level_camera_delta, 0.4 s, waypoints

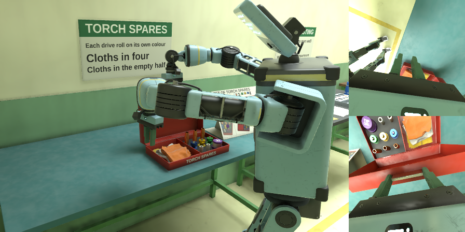R 4 384 1469, 6 99 -10, -82 -1 -58, 80. L -84 471 1041, 0 100 -1, -70 0 71, 24. Base. Camera 665, 1 32 95, 100 -4 0

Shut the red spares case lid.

R522495470507500506494 L500500500501500500500 B500500500
